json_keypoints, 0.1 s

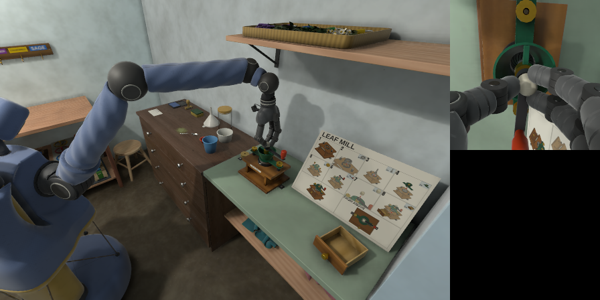R 318 -1060 192, 4 -8 -100, 73 -68 8, 6, tips 0 -16 176, 15 12 177, -15 13 178. Base. Camera -509 -1015 699, 82 14 -56, 16 -99 -2
{"arm": {"points": [313.0, -1051.4, 311.7, 308.8, -1051.7, 191.1, 327.4, -1069.2, 193.3], "thumb": [0.0, -15.8, 175.5], "index": [15.2, 12.0, 177.3], "middle": [-15.2, 12.8, 177.9]}, "base": [0.0, 0.0, 0.000]}

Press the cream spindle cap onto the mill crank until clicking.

{"arm": {"points": [312.8, -1050.4, 302.7, 310.8, -1052.5, 182.3, 325.3, -1066.2, 184.0], "thumb": [0.0, 13.3, 160.5], "index": [15.2, -11.7, 165.6], "middle": [-15.2, -13.0, 165.8]}}
